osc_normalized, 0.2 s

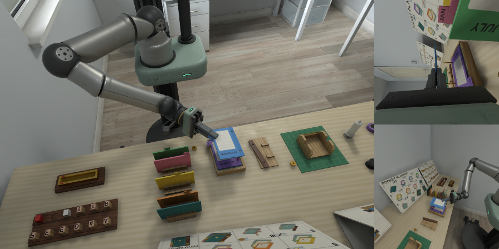R 493 156 100, 74 67 -7, 4 -15 -99, 3. Base. Camera 911 45 717, -62 4 -78, 15 99 -8

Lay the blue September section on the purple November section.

[-0.012, 0.009, -0.080, 0.032, 0.040, -0.033, 1.00, 0.000, 0.000, 0.000]
